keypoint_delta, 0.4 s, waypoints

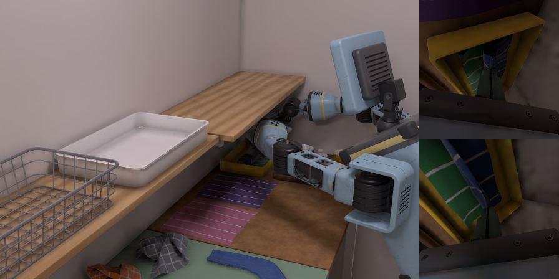R 253 771 2210, -47 83 31, -69 -56 46, 2. L 181 775 2030, -19 79 59, -66 -54 52, 2. Base. Camera 842, 0 33 94, 100 0 0

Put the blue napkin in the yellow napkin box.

R507505502529517478519518483 L511506502513517482522515476 B500500500
